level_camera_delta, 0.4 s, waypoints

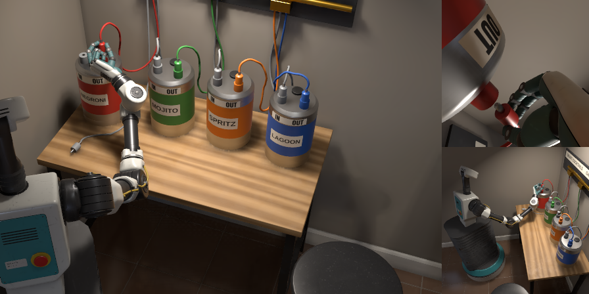R -374 1186 1714, -8 -47 88, -98 -12 -16, 16, tips 15 30 124, 24 63 125, 6 59 125, -10 43 56, -22 42 51. Base. Camera 2242, 2 69 72, 100 -3 0

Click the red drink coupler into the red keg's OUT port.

R502522499502500499485t503528489i497485494m499489494r500500500l501499501 B500500500
